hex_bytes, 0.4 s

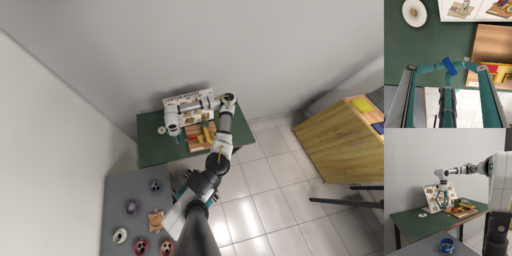R -125 956 364, -1 100 1, 97 1 -23, 22, tips 0 -16 199, 17 10 200, -14 8 199. Base. Head -48 64. Camera 1049, 0 90 43, 100 0 0

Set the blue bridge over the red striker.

98AB2A79080E802B84F58800800800800800800800800800800800800800800
